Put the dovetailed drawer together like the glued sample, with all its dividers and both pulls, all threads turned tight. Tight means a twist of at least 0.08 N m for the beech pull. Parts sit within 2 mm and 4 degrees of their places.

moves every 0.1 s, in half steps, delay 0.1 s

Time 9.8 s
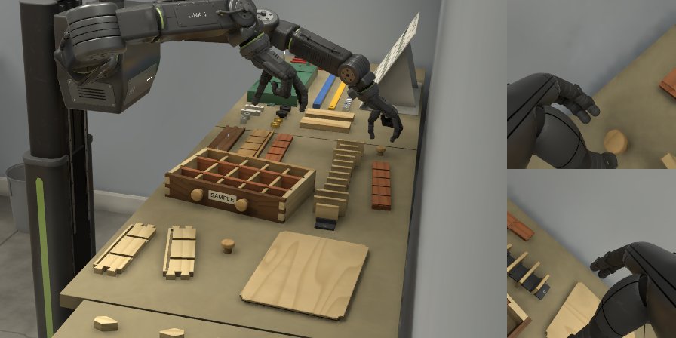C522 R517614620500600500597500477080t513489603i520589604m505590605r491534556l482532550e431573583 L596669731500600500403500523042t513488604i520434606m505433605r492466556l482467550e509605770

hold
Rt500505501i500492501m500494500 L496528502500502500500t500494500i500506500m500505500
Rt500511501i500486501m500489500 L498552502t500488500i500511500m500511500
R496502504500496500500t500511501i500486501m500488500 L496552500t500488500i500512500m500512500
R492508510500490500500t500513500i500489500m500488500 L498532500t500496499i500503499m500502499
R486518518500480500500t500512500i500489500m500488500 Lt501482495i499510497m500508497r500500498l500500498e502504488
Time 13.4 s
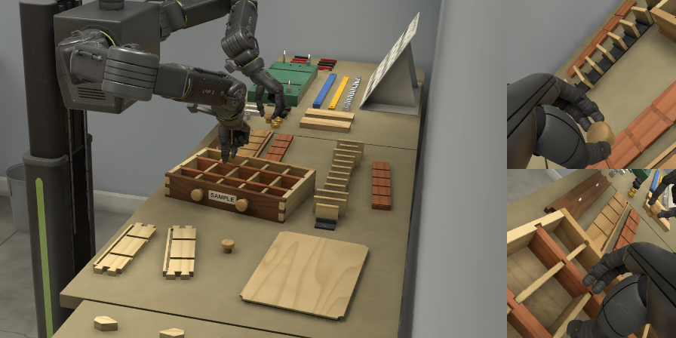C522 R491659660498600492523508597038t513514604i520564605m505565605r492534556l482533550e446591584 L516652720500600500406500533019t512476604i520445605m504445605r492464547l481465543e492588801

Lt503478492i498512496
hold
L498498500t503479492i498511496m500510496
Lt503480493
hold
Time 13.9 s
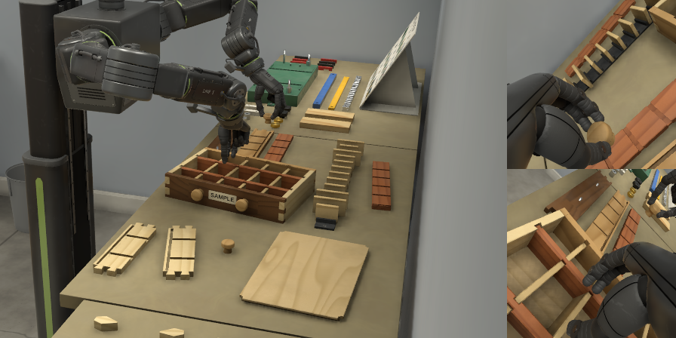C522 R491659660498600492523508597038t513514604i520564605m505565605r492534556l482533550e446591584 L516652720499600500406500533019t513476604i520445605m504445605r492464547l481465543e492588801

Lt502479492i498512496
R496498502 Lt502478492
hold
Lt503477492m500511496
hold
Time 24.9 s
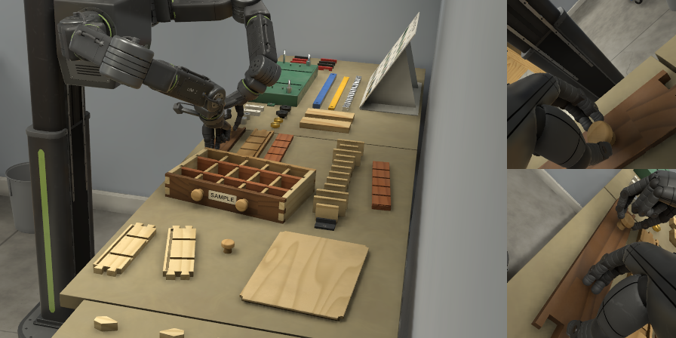C522 R479676709499600494524506597038t513514604i520566606m506564606r492534556l482533550e436599635 L490672750500600500598501479020t513478604i520445606m505444605r492464547l481465543e499594805

L502502502500384500500t501501500i500498500m500497500e491514598
Ri501501500 L502500504498370500500t501502500i500497500m500497500e483522618
L500500504498364502500
Rm500502500 L500498502498362502500r500501502l500501502
L498498502498364502500t499501500r500501503e470474581
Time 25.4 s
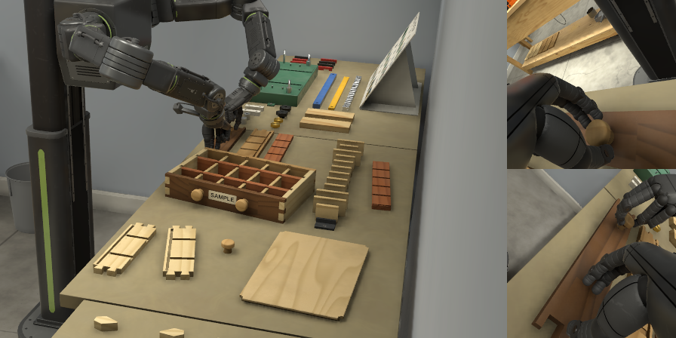C522 R479676709499600494524506597038t513514604i520566606m505564606r492534556l482533550e436600635 L490673750501600501586499551027t514481604i520441606m505441605r492464547l481465543e496595823

L498498500498368500500r500500503l501502503e473444549
Ri500501500 L496496498496392500500r500500503
L496494496494422500500l501501502e489408466
Rm501502500 L494494498496446502500i499500499e493422458
L492498498498458504500r500501501l500500501e498470484
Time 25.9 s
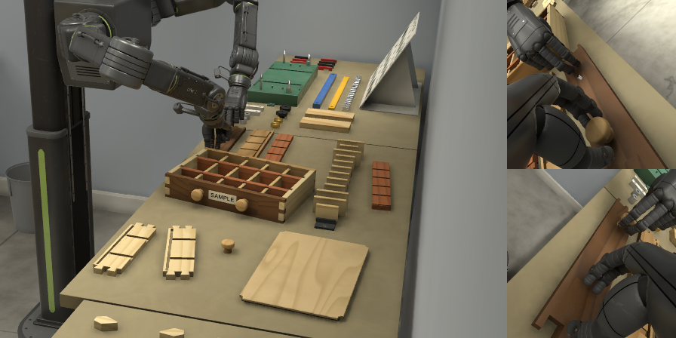C522 R479676709499600494524506597038t513514604i520566605m505564605r492534556l482533550e436600635 L490673750502600501520499598029t513481604i521440606m505440605r492464552l482467546e492583830

Ri500500501m501502501 L494498500498462504500r500501502l500500501e497532532
L496500500498462502500r500501503l500500501
Ri500499501 L502500502498460500500l500500501
Ri500499500 L502500500500438498500l500500501
L502500500500408498500l500500501e493608542
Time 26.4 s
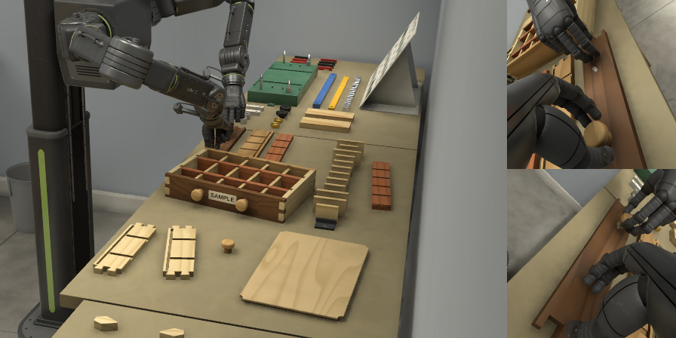C522 R479676709499600494524506597038t513514604i520565605m506564605r492534556l482533550e436600635 L489673750499600500491500600029t513481604i520440605m505440605r492466555l482467548e491587835

Ri500499500 L504498500500382498500l500500501
L504496498498368498500l500500501e517580466
Ri500499501 L504496496498366498500e532552423
Rm500503501e504502504 L500496492498372498500e545484375
L500498496498394496500e542424357
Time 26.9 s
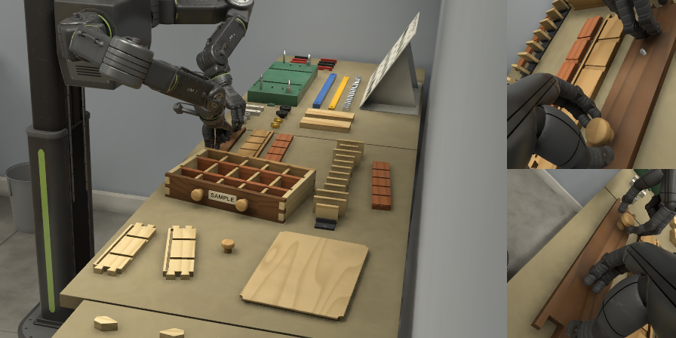C522 R479676709499600494524506597038t513514604i520565605m506564605r492534556l482533550e436599635 L490673750499600501425498566029t513481604i520439605m505440605r492466555l482467549e492605835

Re506500504 L502498498500432496500e527418387
L504498502502466496500
Rm499502501 Ll501500501
Ri500498500
Ri500498500
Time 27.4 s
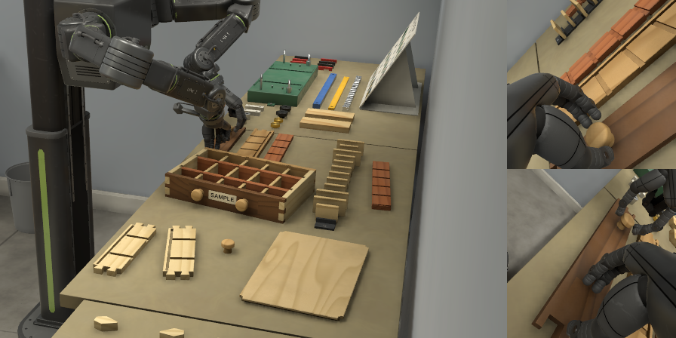C522 R479676709499600494524506597039t513514604i520566606m506565605r492534556l482533550e436599635 L490672749500600499403500524029t513481604i520439605m505440605r492466555l482467550e498595817

Ri500498500 Lt500498500i500501500m500501500
Lt500496500i500503500m500504500
Lt500496500
Lt500501500i500503500m500504500
Ri501497500 Li500503500m500504500
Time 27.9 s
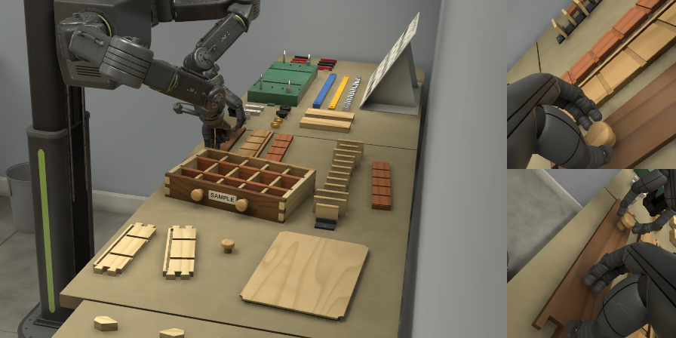C522 R479676709499600494524506597038t513514604i520565605m505565605r492534556l482533550e436599635 L490672750500600500403500524024t513480604i520442605m505444605r492466555l483467550e498595816

Li500503500
Li500503500m500499500
Rm500502501 L498500500t500493499i500501500m500502499
Lt501481495i499506498m500508497r500500498l500500498
Lt502478494i499508498m500510497
L498500500500504500500t502476492i499511496m500511495r500500498
Ri500497501 L498500500500538500500t503473490i499512496m499513494r500500498l500500498e493472524
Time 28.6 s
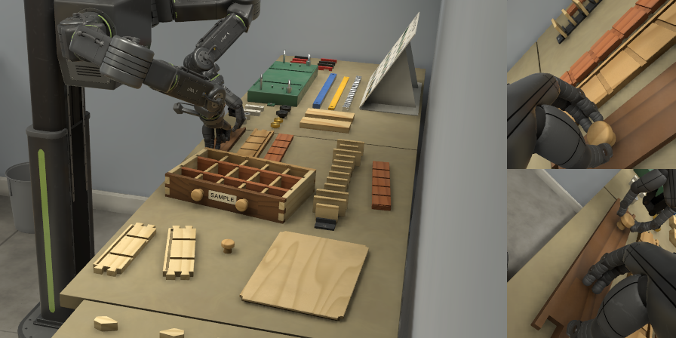C522 R479676709499600494524506597038t513514604i520565605m505565605r492534556l482533550e436599635 L490672750500600500403500524019t513478604i520445605m505447605r492466553l482467549e498595816

L498500500502580500500t503473489i498513495r500500498
L496500500502614500500t503474490i498512496r500500498l501500498e471490601
L496500502502632500500t503473489r500500498l501500498e463514625
Ri500497500m501501500 L496500504500636502500t503472488i498514495m500514493r500500498e463520609
L498502504498634502500r500500498l500500498e472498569
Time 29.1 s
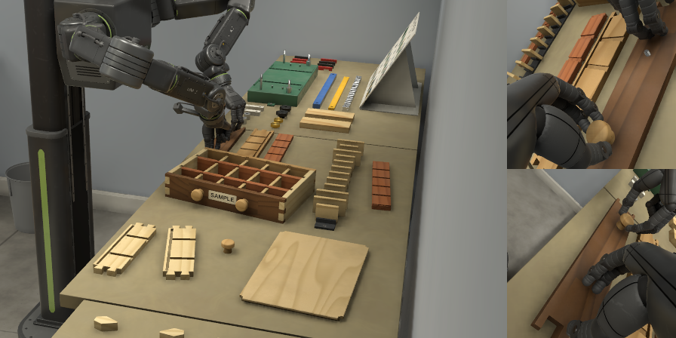C522 R479676709499600494524506597038t513514604i520565606m505565606r492534556l482533550e436599635 L490673750499600502436498577018t513477604i520445605m504447605r492466551l483467546e494592829

L500500500496610500500t502474490m501514494r499500498l500500498
L500498498494582500500t501475490e497444480
L500500498496558500500
Rm500501500 L502500500498546500500t501476490m500514494r500499499l500499499e504420434
Ri499497499 L504500500500540500500t501477491i498513495m500513494e503452454
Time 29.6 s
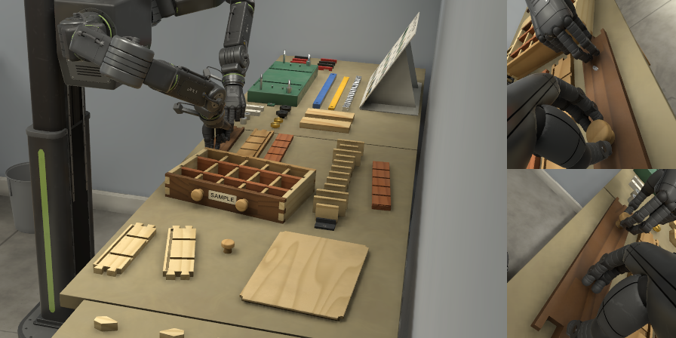C522 R479676709499600494524506597038t513514604i521565606m506565605r492534556l482533550e436599635 L489673750500600501498499600018t513476604i520445605m505446605r491466548l482467544e491585833

L504500500500538498500t501478492i498513496
L502500500500544498500r500499499l500499499
Ri499496500m500500501 L502500500502570500500t500478492i498513496m499512495
Rm500499501 L502500502502602502500r500499499
L500500502500624504500t499479492
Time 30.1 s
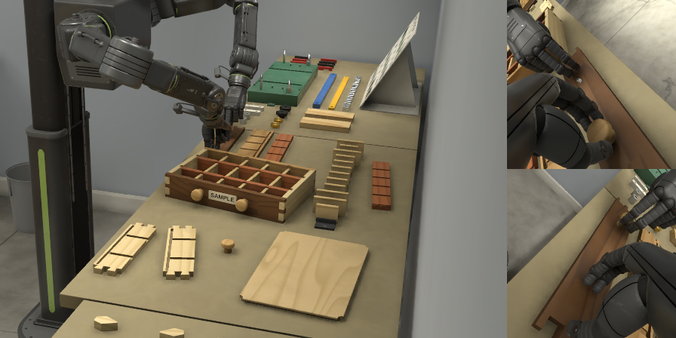C522 R479676709499600494524506597039t513514604i520565605m505565605r492534556l482533550e436600635 L490673750502600502533498594018t514476604i520444605m505446605r492465547l482465542e492587832

Ri499496501 L500500500498636506500t499479492e526572441
L498500500498640506500t500478492i498514495m500513494
Rm500499501e506504504 L498500500500640504500t500477491i498515495m500514494e527512391
L496500498500640502500e523476373
Ri500496500 L496500500502634502500e512442366
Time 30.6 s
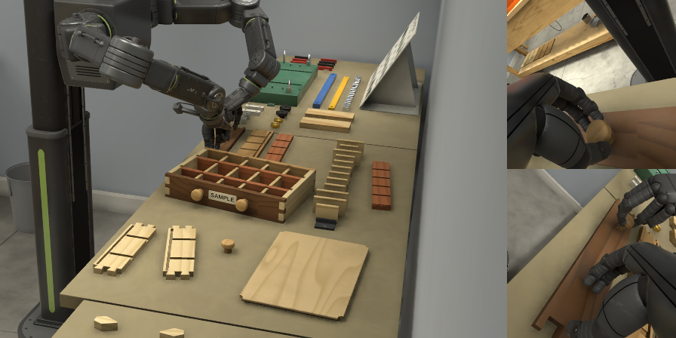C522 R479676709499600494524506597038t513514604i520565606m505565605r492534556l482533550e436599635 L490673750501600500596499529018t512476604i521445605m505446605r492464547l482465542e497601822

L498498500502596502500t502476491
L498498500502554502500e500468436
L500498500502522500500i497512496m500513494
hold
Lt502477492m500512495
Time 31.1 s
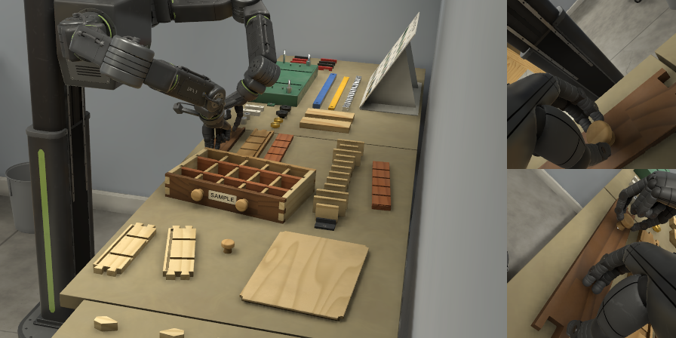C522 R479676709499600494523506597038t513514604i520564606m505565605r492534556l482533550e437599635 L489673750500600500597500477018t512477604i520446605m505446605r492464547l482465542e499594804

hold
L498500500500496500500t501488497i499506498m500506498
L498500500500490500500t500499500i501500500m500501500
L500500502500464500500t500501500i500499500m500499500
L502500502500428500500t500501500i500498500m500498500
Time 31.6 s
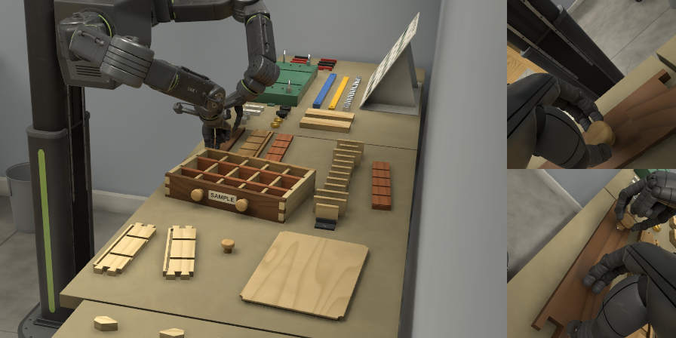C522 R479676709499600494524506597038t513514604i520564606m505565605r492534556l482533550e437599635 L489673750500600500598500480021t512479604i520445605m505445605r492464547l482465542e499593804

Ri500496499 L502500502500394500500t500501500i499498500m500498500
L502500502500374500500t501502500i500497500m500498500e485518616
L500498502500366500500m500498499
L500498500498364500500i500499500
L500498500498364500500i500501500e470480589
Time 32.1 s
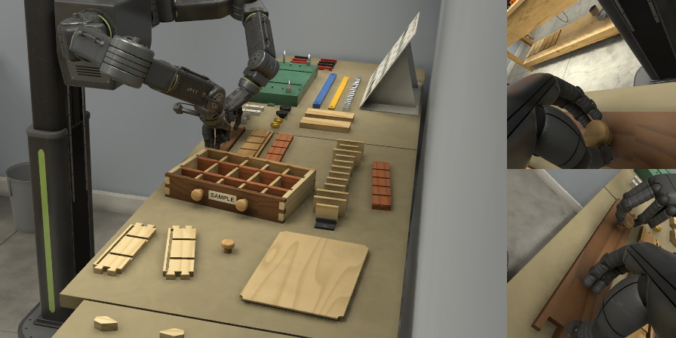C522 R479676710499600494523506597037t513514604i520563605m505564605r492534556l482533550e436599635 L490673750501600501585499553027t512481604i520441605m505441605r492464547l482465542e497595821

Rm500501501 L498498498498368498500i500501500e472462567
Ri499498501 L498498496496382500500m500502500
L496496496494410500500
L496494498494436502500i499502500m500502500e491404452
Ri500499500 L494496500498454502500e495436464
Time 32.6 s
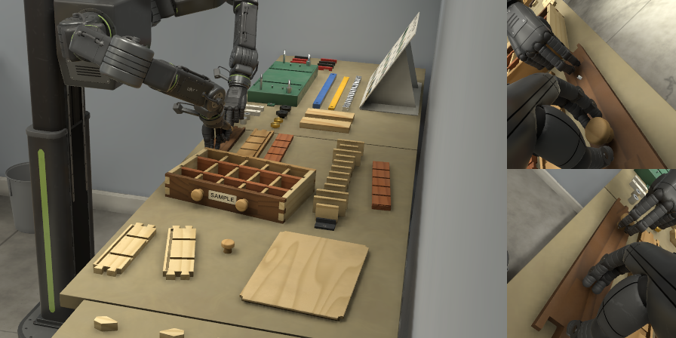C522 R479676709499600494524506597037t513514604i520563605m505565605r492534556l482533550e437599635 L490673750501600501519499598028t512481604i520441605m505441605r492464547l482465542e492586831

Ri500499500 L492496498500460502500i499502500e496500512
L494498498500462502500i500502499e497554548
L500500500498460500500
L502500500498448498500i500499500
Ri500499501 L500500500500420498500e493604552
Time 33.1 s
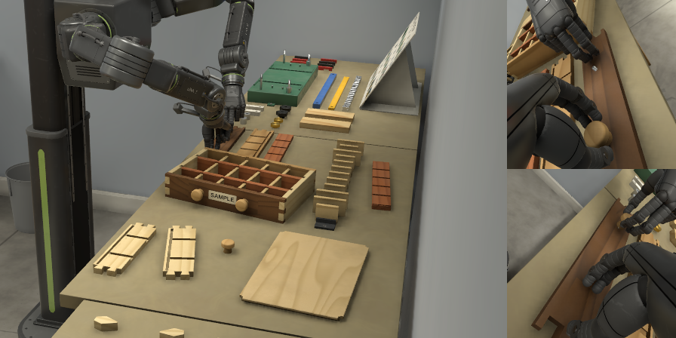C522 R479676709499600494523506597038t513514604i520564605m505565605r492534556l482533550e436599635 L489673750500600501491499600027t512481604i520443605m505441605r492464547l482465542e491585833

Ri500500501 L502500500500392498500
L504498498498372498500e512592484
Rm500500501 L506496498498366496500i500501500e526564439
L502496496498368498500m500503499e539518395
Ri500501500 L500496494498380498500e544432349
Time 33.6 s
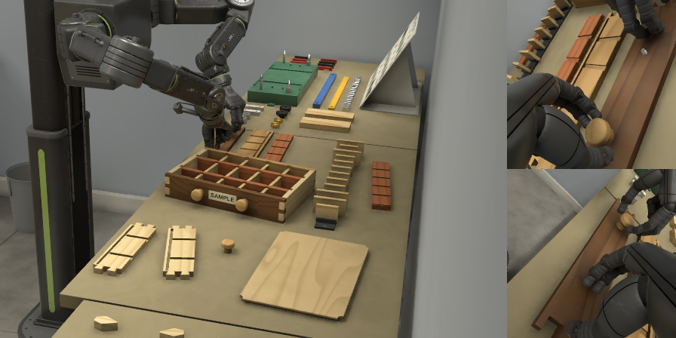C522 R479676709499600494524506597038t513514604i520563606m505565605r492534556l482533550e436599635 L489673750499600501424498565027t512481604i519441605m505442605r492464547l482465542e492604836

L500498496500416496500m499500500e532416367
Lm500500501
hold
Ri499501500 L502500504502494498500i500499500m500499500r500502502l500500502
Lm500498500r500502505l500501502
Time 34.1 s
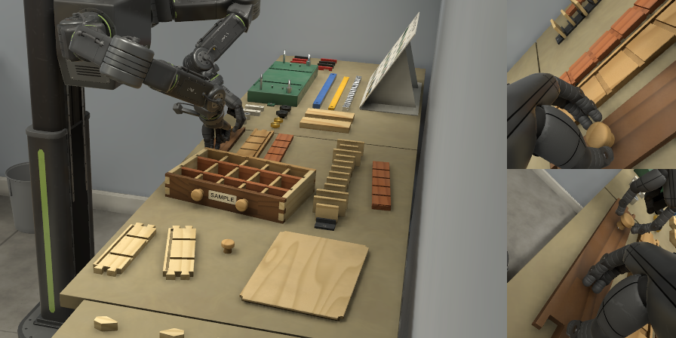C522 R479676709499600494523506597038t513514604i520564605m505565605r492534556l482533550e437599635 L490672750500600500403500524027t512481604i519442605m505442605r492464547l482465542e498595816

Li500498500r500501504l501502505
Ri500502501 Li501500500m501500500r500500507l501502506
Lt500496500i500504500m500505500
Lm500505500l500500503
Lt500498500i500505500m500505500
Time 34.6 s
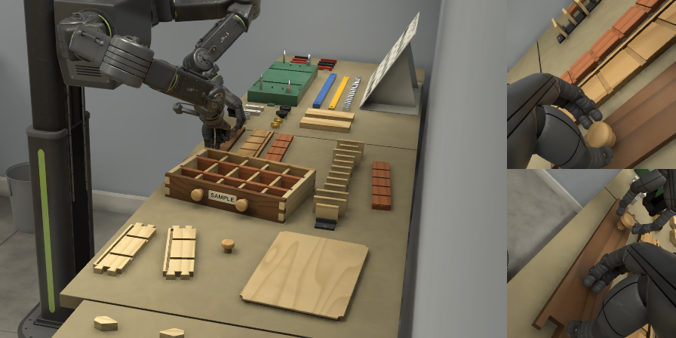C522 R479676709499600494523506597038t513514604i520564605m505565605r492534556l482533550e437599635 L490673750500600500403500524025t512480604i520443605m505443605r492466555l482467549e498594815

Rm500499501 Lt501495499i500501499m500501499
Lt502481494i499508497m500507496r500500498l500500498
Lt504468487i498514495m499514493
Ri500503501 Lt505463482i498517494m499517492r500500497l501500498
Li498518493l501500498
L498498500500526500500t506461479i497520492m500518491r500500498e494474512
Ri500503500 L498498498500568502500t505463481m500517492r500500498l500500498
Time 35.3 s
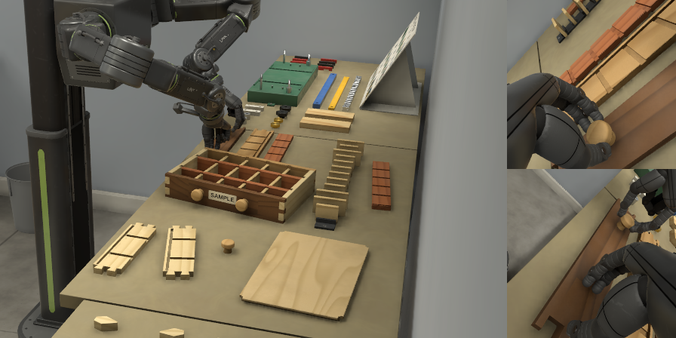C522 R479676709499600494523506597038t513514604i520564606m505565605r492534556l482533550e437599635 L490673750500600500403500524018t512477604i520445605m505446604r492466553l483467548e498594815

L496498500500608502500t505465483i497518494m498516493r500500498l500500498e473480597
Ri500504500 L494500500500630502500t505468486i498515495m495514494r500500498e465506625
L496500504500638500500t505472489i498513496m497513495r500500498l500500498e461522617
L496502504500640500500t505476491i498512496m500511496r500500498e470500579
L498500500496618500500t504480493i498512496m501510496r500499498l500499499e483472528
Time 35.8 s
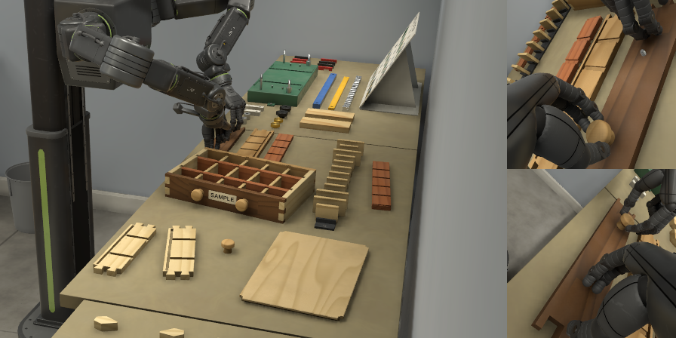C522 R479676709499600494523506597038t513514604i520564605m505565605r492534556l482533550e436599635 L489673750499600502439498579018t512476604i520444605m504446604r492466550l482467545e493592832

L500498498494586500500t503483494i499512497m501510496l500499499
Ri500504501 L500498496494558500500i498513496
L500500498498544500500r499499499l500499499e504420434
Rm500499501 L502500500500536500500t503480493e502434438
L504500498502534500500t503477492i498513496m500510496
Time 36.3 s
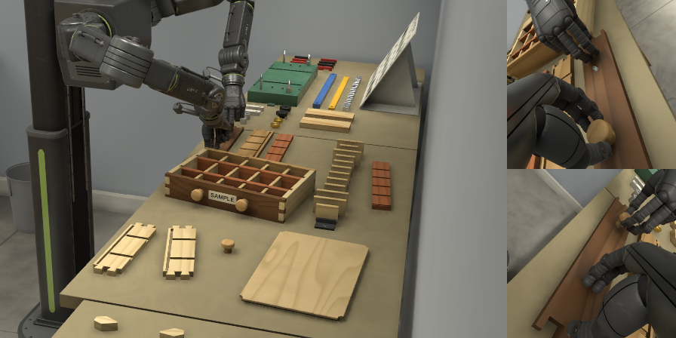C522 R479676709499600494523506597038t513514604i520564605m505565605r492534556l482533550e436599635 L489673750500600500498500600019t513477604i520444605m504446605r492465548l482466543e491582831

Ri500505500 L504500498500532498500t503475490i498515495m500512495r500499499
L502500500500538500500t502474490
Rm500498500 L500500500500562500500e505616554
L500500502502594500500m500510496
Rm500498501 L500500502500620502500
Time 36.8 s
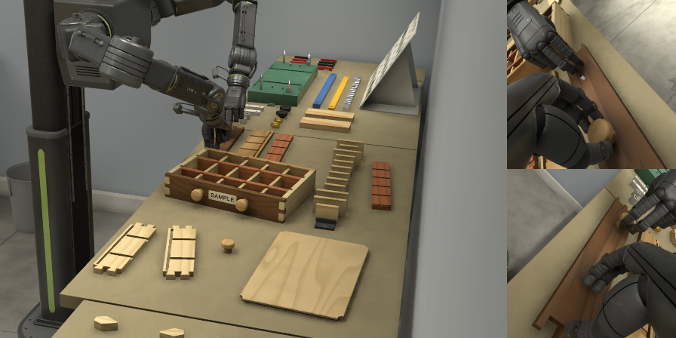C522 R479676709499600494523506597038t513514604i520564605m505565605r492534556l482533550e436599635 L490673750501600501525499597018t514477604i520445605m504447604r492464547l482465543e492587832

Ri500505501 L500500502498634504500t501476491m501509496
L500500500498640504500t500478492i498515495e530544417
Rm500497501 L500500500498642502500e529516391
L498500500500642502500t501480493i498514496e525476375
L498500500502638500500e516448362
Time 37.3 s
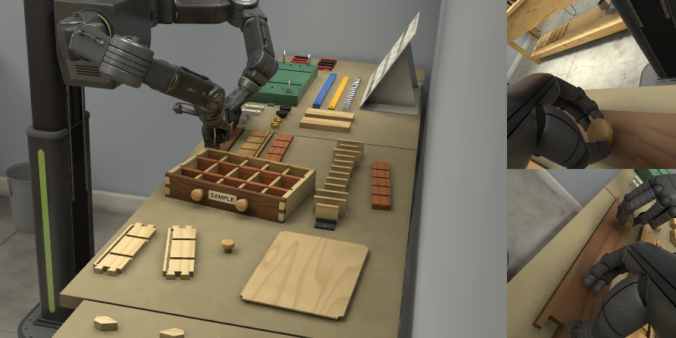C522 R479676709499600494523506597039t513514604i520565605m505566605r492534556l482533550e437599635 L490673750500600500591500541018t512476604i521444605m505445605r492464547l482465543e497602823

L498498500502604500500t503481493e507446388
L500498502502562500500i497512496m500510496
hold
Ri500504501
hold
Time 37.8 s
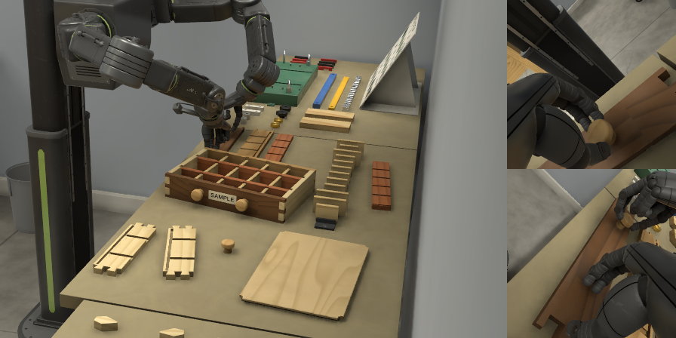C522 R479676709499600494523506597038t513514604i520565605m506565605r492534556l482533550e437599635 L489673749500600500597500477019t512477604i520444605m505446605r492464547l482465543e499595804

Lt503478492i498513496
L500500502500496500500t502486496i499508498m500506498
L498500502500490500500t500498500i500501500m500501500
Rm499498500 L498500504500470500500t500501500i500499500m500499500
L500500504500434498500t500501500i499498500m500499500e497496552
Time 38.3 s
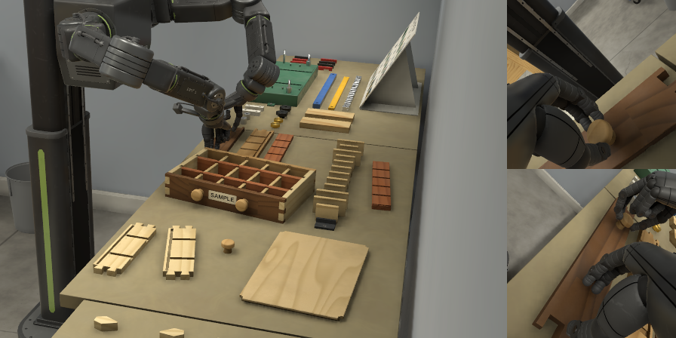C522 R479676709499600494523506597038t513514604i520565606m505564606r492534556l482533550e436599635 L489673749500600501597500477020t511477604i521444605m505445605r492464547l482465543e499594804

L502500504500400498500t501501500i500498500m500498500e494508584
Ri500503500 L502500504500376500500t501502500i500497500m500497500
L500500504498366500500m500497500e479512619
Rm500501500 L500498502498362500500
Rm501501500 L500498500498362500500
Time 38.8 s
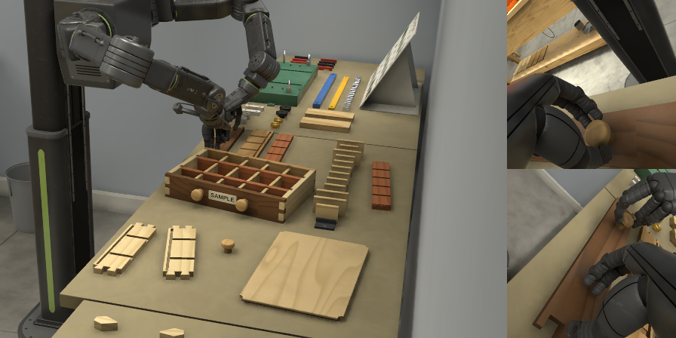C522 R479676709499600494523506597037t513514604i520565605m505562605r492534556l482533550e437599635 L489673750501600501591499540027t512480604i520441605m505441605r492464547l482465543e497595820

Rm501502500 L500496500498366500500e470470577
Rm501503500 L498496498496376500500
L496496498494398500500i500501500e484414490
Rm500503501 L494494498494424502500m500501500e489418472
Ri500503501 L490496498496442504500
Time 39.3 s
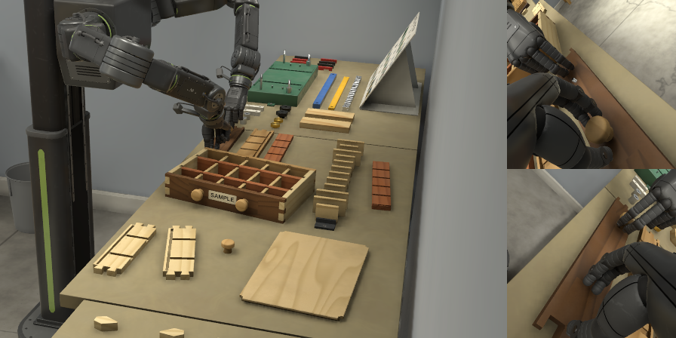C522 R479676709499600494523506597038t513514604i520565605m505564605r492534556l482533550e436599635 L490673750502600502525497597029t511481604i521439605m505440605r492464547l482465543e492586831

L492496498498448504500
L496498498498446500500r500501502l500500501
Ri500502501 L502500500500426498500
Rm500502501 L504500502500398496500r500501502e495612540
L506498500498376496500l500500501
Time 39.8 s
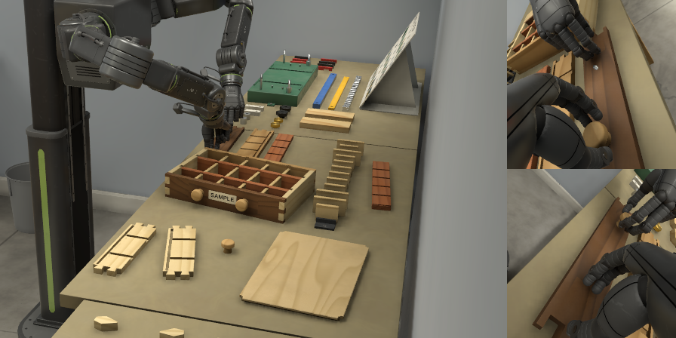C522 R479676709499600494523506597038t513514604i520565605m505564605r492534556l482533550e436599635 L488673750499600502484498599028t511481604i520441605m505440606r492465548l482465543e491592837

Rm500503501 L506496498496364496500m500501499r500500501e519578461
Ri500503501 L506496496496364496500e534544417
L502496494498370498500
L502496496498398496500r500500501l501501502e540412353
Rm500503501 L502498500500436496500t501500500i499499500m500499500r500501503
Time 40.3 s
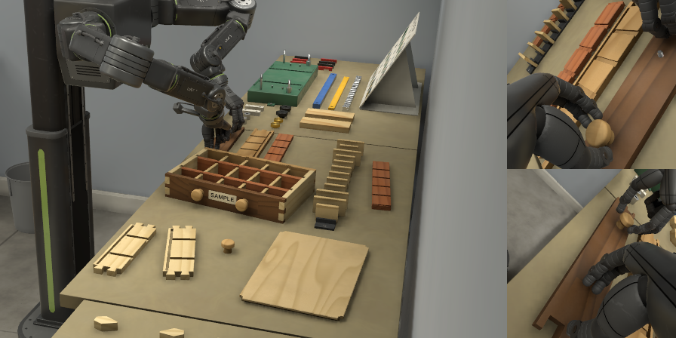C522 R479676709499600494523506597038t513514604i520565605m505564605r492534556l482533550e437599635 L489673750498600500413498549028t511481604i520441605m505441605r492465550l481465544e495605829

Ri500503501 Lr500502503l500500503e508438432
Lr500502503
Lr500501502l500500502
Ri500502501 L500500502502500500500
Lr500499502l501501502
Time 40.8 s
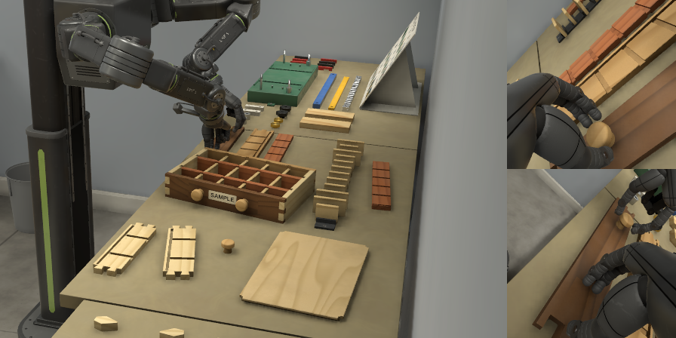C522 R479676709499600494523506597038t513514604i520565606m505565605r492534556l482533550e436599635 L489673750500600500403500523029t512481604i520440605m505440605r492467553l482466548e498594815

Lt500497500i500504500m500502500
Lt500495500i500505500m500504500
Li500505500
Ri500502500m500502500 Lt500501500i500504500m500504501
Lt500498499i500501499m500499500
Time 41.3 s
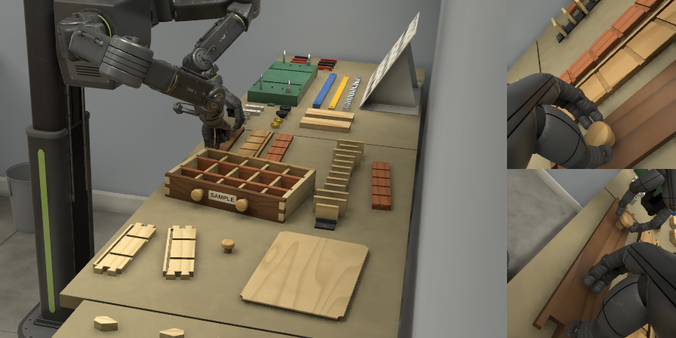C522 R479676709499600494523506597038t513514604i520565606m505565606r492534556l482533550e436599635 L489673750500600500403500524023t512479605i520444606m505443605r492466555l482467550e498594815

Lt502480494i499509497m499507497r500500499l500500499
Lt504465485i498516494m499514493r500500497l500500498
Lt506458478i497521492m499518491
L500500500500510500500i497521491l500500498e498490504
L500500500500548500500m500518491r500500498l500500498e491468530
L500500502500590500500t504463481i499521492m500517492r500500498e480472577
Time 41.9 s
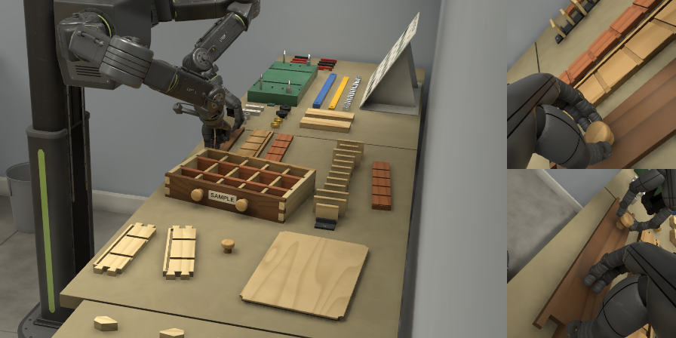C522 R479676709499600494523506597039t513514604i520565605m505565605r492534556l482533550e436599635 L489673750500600500404500527019t513477604i517445605m504445604r492466553l482467547e498593815

Rm500501501 L498500504500620502500t503466483i500519493m499515493r500500498l501499498e469496621
L498500504500634500500t503469486i500516495m498513495r500500498e461520629
L498502506500638500500t502473489i500514495m500511496r500500498l500499498e465512601
L498500504498634500500t501476491i499513496r500500498e475484555
L500500502496604500500t501478492i499513496m500511496r500499498l500500498
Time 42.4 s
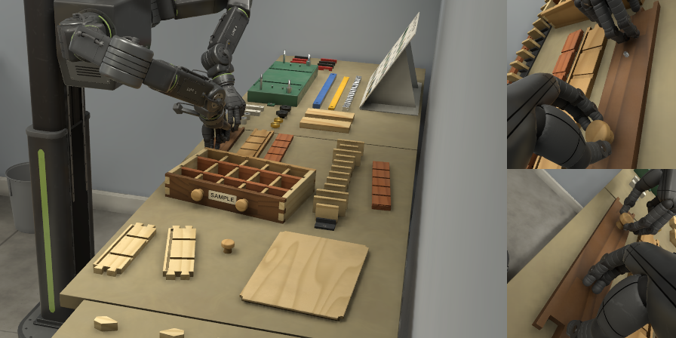C522 R479676709499600494523506597038t513514604i520565605m505565605r492534556l482533550e436599635 L489673750500600503456497590019t513476604i520444605m505444605r492466549l482466545e492592833

L502500500494572500500t501481493m499511496
L502500500496548500500l500499499
L502500500498538500500i498512496r499499499e502424434
Rm500501501 L504500500500534500500t503478493i498513496m500511496e503448448
L504500500500532498500t503476491i498514495m500513495e504500488
